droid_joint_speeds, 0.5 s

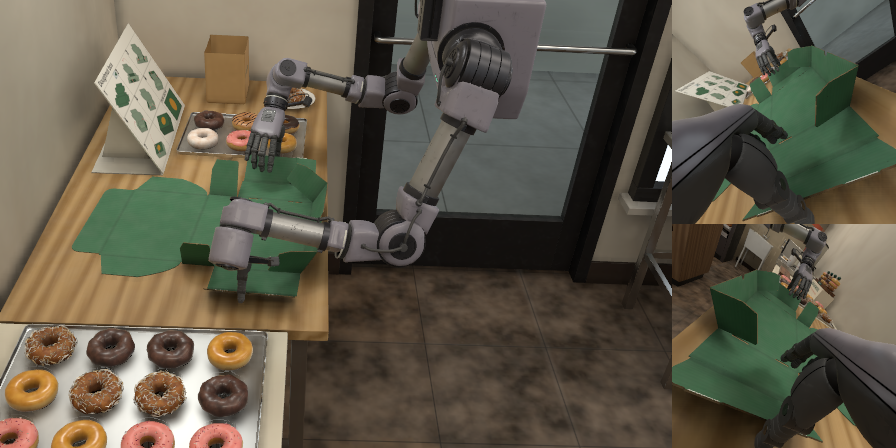R joints 6 22 99 67 -88 -68, 440 -259 899, 3 16 -99, 23 96 16, 93, tips 15 -7 125, 25 100 126, 5 102 125, -16 101 121, -39 98 105. L joints 17 17 87 63 -96 -77, 477 245 899, 1 -16 -99, -9 98 -16, 93, tips 15 8 124, 25 -98 127, 5 -103 125, -16 -102 121, -39 -98 105. Torso joints 559. Base. Camera 343 1507 1922, -4 -82 -57, -100 1 5

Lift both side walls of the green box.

[0.01, -0.09, -0.01, 0.00, 0.00, -0.02, 0.08, 0.000, 0.001, -0.001, -0.001, -0.003, 0.000, 0.000, -0.003, 0.000, 0.000, -0.002, 0.000, 0.000, -0.002, 0.001, -0.01, -0.07, 0.01, 0.01, 0.02, 0.00, 0.07, 0.000, 0.005, 0.000, -0.001, 0.005, 0.001, 0.000, 0.006, 0.000, 0.001, 0.001, -0.001, -0.001, 0.001, -0.001, 0.000, 0.000, 0.000, 0.000]
